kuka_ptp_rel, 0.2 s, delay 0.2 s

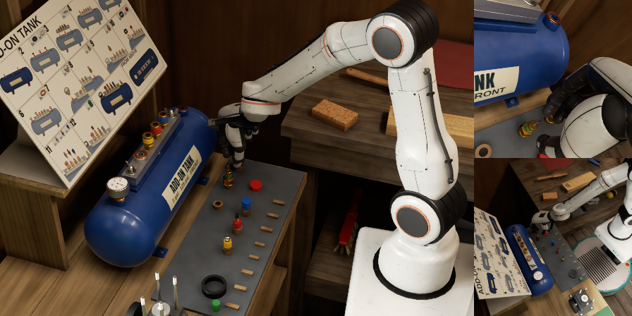R joints 28 13 124 -66 24 78, 525 -299 119, -1 1 -100, 53 -85 -1, 28, tips 22 42 177, 33 91 178, 9 91 177, -14 57 94, -30 55 85. Torso joints 490. Base. Camera 187 1088 1263, 18 -76 -63, -97 -24 1

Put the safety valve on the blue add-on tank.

PTP_REL {A1 -0.08, A2 1.34, A3 -0.42, A4 -1.43, A5 -0.25, A6 2.08}
GRIP(27.7)
